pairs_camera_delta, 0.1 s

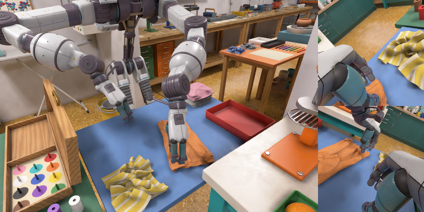R -149 44 856, 22 80 57, 53 39 -75, 40, tips 21 27 153, 30 88 154, 6 88 154. L 56 178 731, -3 86 50, -18 -50 85, 33, tips 22 -33 153, 30 -85 155, 6 -86 154. Base. Camera 585, -5 -86 -51

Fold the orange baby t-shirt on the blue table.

R: position x=-1 y=-4 z=+8 rotation rx=+1.1 ry=+2.3 rz=+0.7 thumb thumb_x=+0 thumb_y=+0 thumb_z=+0 index index_x=+0 index_y=+1 index_z=+0 middle middle_x=+0 middle_y=+1 middle_z=+0 | L: position x=-3 y=+12 z=+3 rotation rx=+0.1 ry=-0.6 rz=-0.8 grip=+2 thumb thumb_x=+0 thumb_y=+2 thumb_z=+0 index index_x=+0 index_y=-1 index_z=+0 middle middle_x=+0 middle_y=+0 middle_z=+0
